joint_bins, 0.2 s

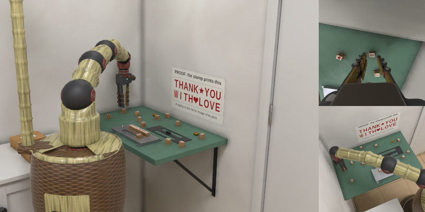R joints 3 66 8 34 0 72 -56, 870 -45 67, -2 0 -100, 80 -60 -1, 34. Torso joints 257. Camera -1448 -416 723, 96 7 -28, 7 -100 1

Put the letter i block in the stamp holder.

128 130 129 127 128 126 128 66 128
